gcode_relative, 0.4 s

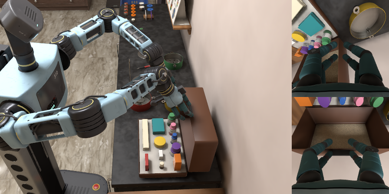R 626 70 240, 56 10 -82, -18 98 0, 36, tips 19 -26 131, 19 26 131, -19 31 132, -19 -28 132. L 550 256 162, 40 -16 -90, 37 93 0, 13, tips 18 15 131, 19 -15 131, -19 -14 131, -19 14 131. Base. Camera 577 -706 1013, -11 73 -68, 99 15 0

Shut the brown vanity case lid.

T1 G91 G1 X0.0 Y0.0 Z0.0 A0.0 B0.0 C0.0 S35.7
T2 G91 G1 X-0.3 Y26.5 Z6.1 A-1.6 B-3.3 C-4.2 S12.6
